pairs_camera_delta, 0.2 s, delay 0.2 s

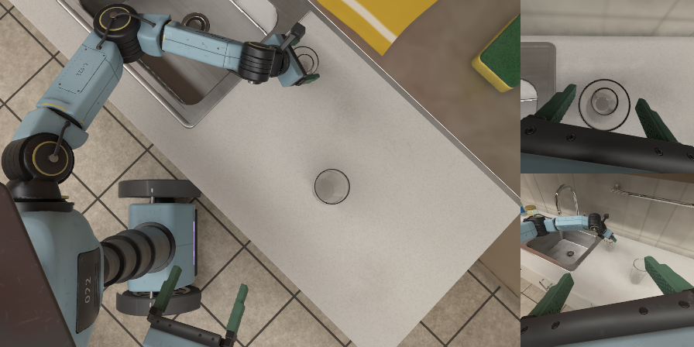R -85 180 685, 30 -82 49, 95 19 -27, 110. L 109 -282 1035, 56 -24 79, 47 88 -7, 92. Camera 1112, 0 -8 -100

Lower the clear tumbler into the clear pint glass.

L: position x=+0 y=+1 z=+18
